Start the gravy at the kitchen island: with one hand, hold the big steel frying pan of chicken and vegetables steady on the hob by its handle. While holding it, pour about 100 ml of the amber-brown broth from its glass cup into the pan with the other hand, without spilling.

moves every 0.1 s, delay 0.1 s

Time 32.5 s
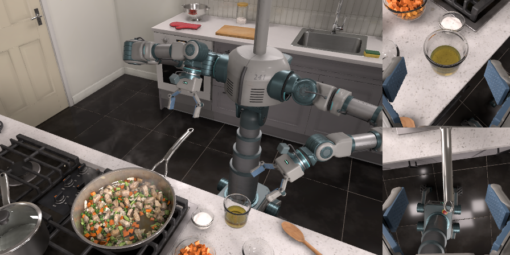C535 R489643477477591465416500554096e441611545 L549669416417550476472500596096e672639450

hold
hold
hold
hold
hold
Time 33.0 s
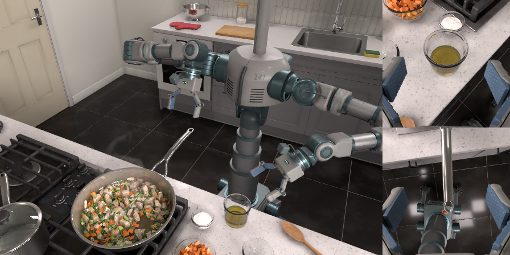C535 R489643477477591465416500554096e441611545 L549669416417550476472500596096e672639450

hold
hold
hold
hold
hold
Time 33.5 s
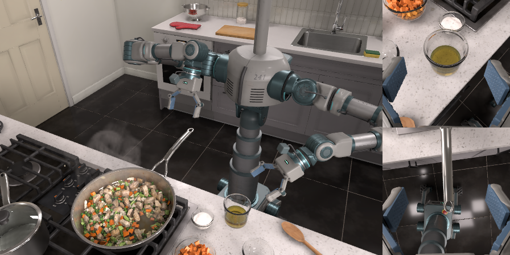C535 R489643477477591465416500554096e441611545 L549669416417550476472500596096e672639450

hold
hold
hold
hold
hold
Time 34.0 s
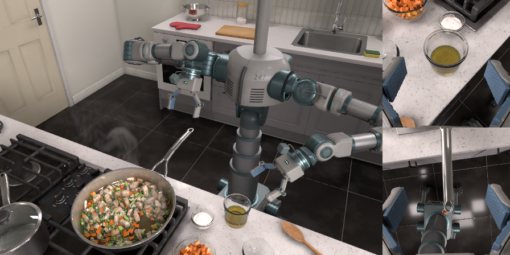C535 R489643477477591465416500554096e441611545 L549669416417550476472500596096e672639450

hold
hold
hold
hold
hold
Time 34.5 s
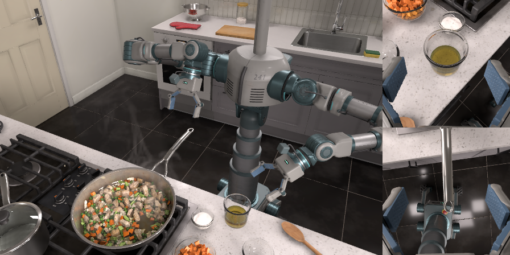C535 R489643477477591465416500554096e441611545 L549669416417550476472500596096e672639450

hold
hold
hold
hold
hold
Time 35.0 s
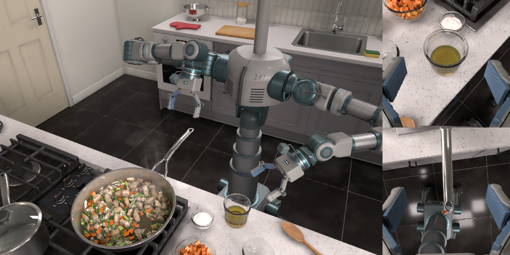C535 R489643477477591465416500554096e441611545 L549669416417550476472500596096e672639450

hold
hold
hold
hold
hold
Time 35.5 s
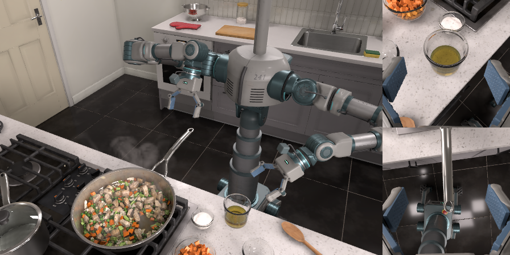C535 R489643477477591465416500554096e441611545 L549669416417550476472500596096e672639450

hold
hold
hold
hold
hold
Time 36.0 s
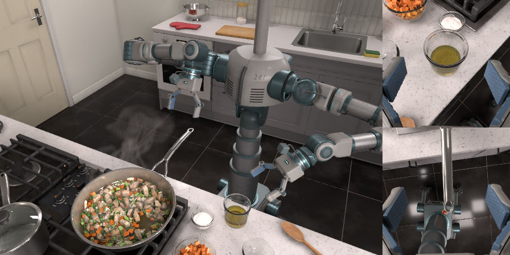C535 R489643477477591465416500554096e441611545 L549669416417550476472500596096e672639450

hold
hold
hold
hold
hold
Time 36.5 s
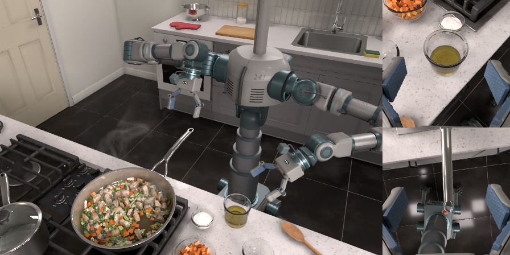C535 R489643477477591465416500554096e441611545 L549669416417550476472500596096e672639450

hold
hold
hold
hold
hold
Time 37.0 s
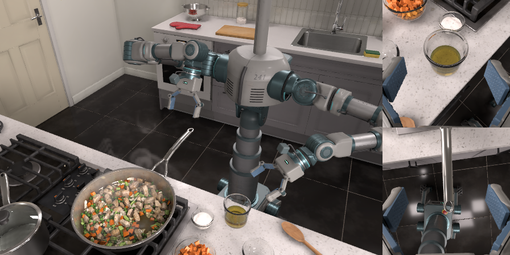C535 R489643477477591465416500554096e441611545 L549669416417550476472500596096e672639450

hold
hold
hold
hold
hold
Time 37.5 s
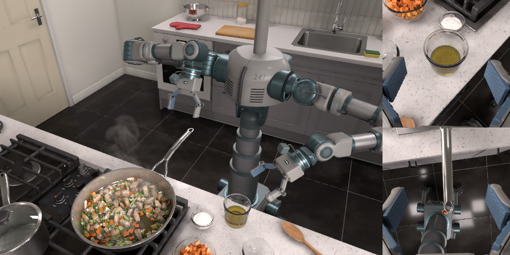C535 R489643477477591465416500554096e441611545 L549669416417550476472500596096e672639450

hold
hold
hold
hold
hold
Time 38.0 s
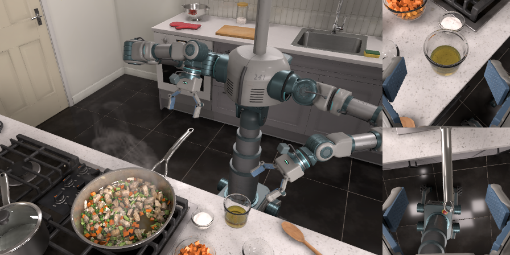C535 R489643477477591465416500554096e441611545 L549669416417550476472500596096e672639450

hold
hold
hold
hold
hold
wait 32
done
